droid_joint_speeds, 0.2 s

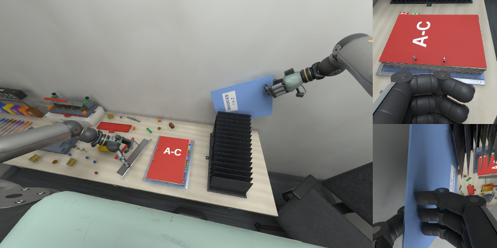R joints 101 32 -108 32 -68 55 -63, 746 -297 407, 23 64 -73, -96 27 -7, 0, tips 0 -24 144, 23 -12 127, 0 -12 127, -23 -12 128. L joints 29 81 -61 93 -41 39 102, 420 365 153, 15 -76 -64, -99 -8 -14, 55, tips 0 94 133, 23 22 98, 0 22 98, -23 22 98. Torso joints 854. Base. Head 10 50. Camera 132 15 796, 63 11 -77, 17 -98 0

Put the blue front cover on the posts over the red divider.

[0.21, -0.17, -0.04, 0.21, -0.05, -0.24, 0.23, 1.00, 0.000, 0.000, 0.000, 0.000, 0.000, 0.000, 0.000, 0.000, 0.000, 0.000, 0.000, 0.000, 0.00, 0.00, 0.00, -0.01, 0.00, 0.00, 0.00, 0.57, 0.000, 0.000, 0.000, 0.000, 0.000, 0.000, 0.000, 0.000, 0.000, 0.000, 0.000, 0.000, 0.000, 0.000, 0.000, 0.00, 0.00, 0.00]
